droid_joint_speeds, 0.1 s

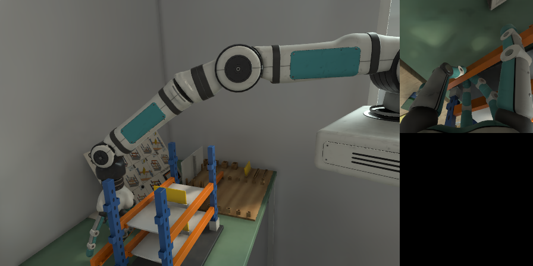R joints -37 82 44 1 55 -170, 625 426 896, -1 0 -100, -89 -45 1, 10, tips 0 -14 146, 94 -31 143, 7 11 146, -7 11 146, -94 -30 143. Torso joints 874. Base. Camera -13 699 1368, 69 -67 -26, -71 -71 -5

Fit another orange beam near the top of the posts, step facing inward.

[0.03, -0.78, 0.81, 0.01, -0.03, 0.14, 1.00, 0.000, 0.000, 0.000, 0.000, 0.000, 0.000, 0.000, 0.000, 0.000, 0.000, 0.000, 0.000, 0.022, 0.007, 0.000, -0.001, 0.000, 0.000, 0.00]
